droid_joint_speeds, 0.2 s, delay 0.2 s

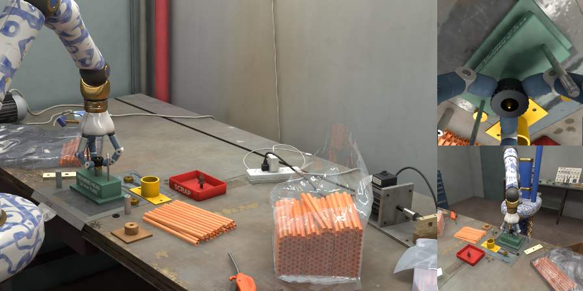R joints -16 35 13 102 -11 45 21, 482 203 80, -1 0 -100, 97 23 -1, 26, tips 0 -21 131, 18 10 132, -19 9 131. Torso joints 480. Base. Camera -387 -1312 718, 61 72 -32, 77 -64 2

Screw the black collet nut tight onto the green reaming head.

[0.00, 0.02, -0.01, 0.02, -0.01, -0.04, 0.00, 0.92, 0.000, 0.000, 0.000, 0.000, 0.000, 0.000, 0.000, 0.000, 0.000, 0.000, 0.000, 0.000, 0.00]
